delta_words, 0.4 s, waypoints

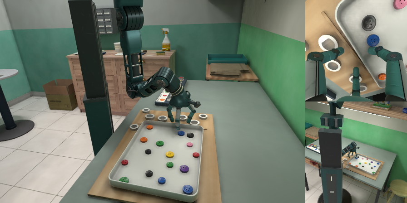R 108 468 800, 0 100 0, -97 0 -25, 69, tips 0 -43 151, 37 21 151, -37 21 151. Base. Camera 509, -2 41 91, 100 4 0

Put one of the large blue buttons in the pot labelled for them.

R up 9 near 41 close 30t500515486i488492486m513492485 B500500500
